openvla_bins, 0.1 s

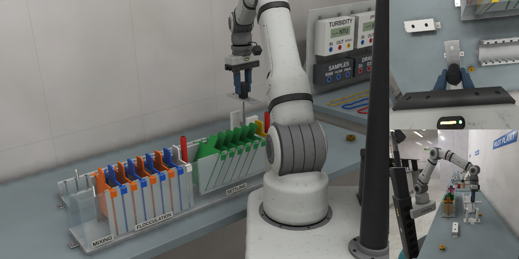R 164 -136 1537, 7 94 34, -84 24 -49, 32. Base. Camera 1422, -7 -94 -35

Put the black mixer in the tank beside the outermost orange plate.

126 111 121 128 128 128 1 128 128 128
